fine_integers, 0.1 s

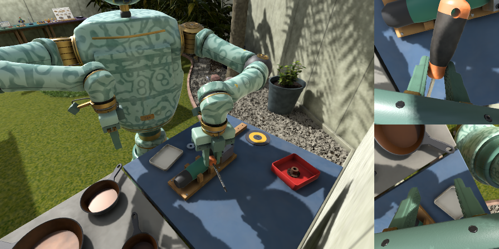R 340 -117 185, 0 -1 -100, -99 -11 0, 51. L 499 153 149, -1 -1 -100, 3 100 -1, 24. Base. Camera 879 -20 585, -78 21 -58, 30 95 -5
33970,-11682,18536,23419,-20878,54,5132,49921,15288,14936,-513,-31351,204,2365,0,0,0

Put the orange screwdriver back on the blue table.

33973,-11677,18525,23418,-20878,42,5132,52121,16269,13682,-7308,-30584,154,0,-10,7,0
